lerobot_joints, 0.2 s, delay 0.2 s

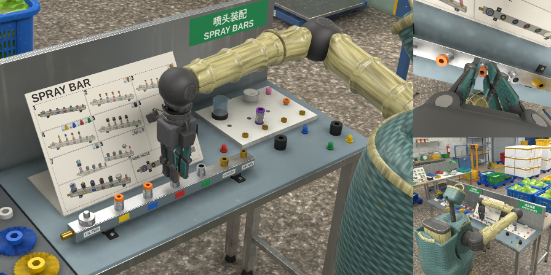R joints 98 18 91 107 -82 -91 97, 618 127 87, 1 0 -100, -14 -99 0, 18. Torso joints 505. Base. Camera -344 1092 1050, 56 -63 -54, -72 -69 4
{"j1.pos": 98.2, "j2.pos": 18.4, "j3.pos": 90.8, "j4.pos": 107.0, "j5.pos": -81.9, "j6.pos": -91.1, "j7.pos": 96.9, "grip.pos": 16, "t1.pos": 505.4, "forward.pos": 0.0, "left.pos": 0.0, "turn_left.pos": 0.0}

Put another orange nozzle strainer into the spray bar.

{"j1.pos": 98.2, "j2.pos": 18.4, "j3.pos": 90.8, "j4.pos": 107.0, "j5.pos": -81.9, "j6.pos": -91.1, "j7.pos": 96.8, "grip.pos": 34, "t1.pos": 505.3, "forward.pos": 0.0, "left.pos": 0.0, "turn_left.pos": 0.0}
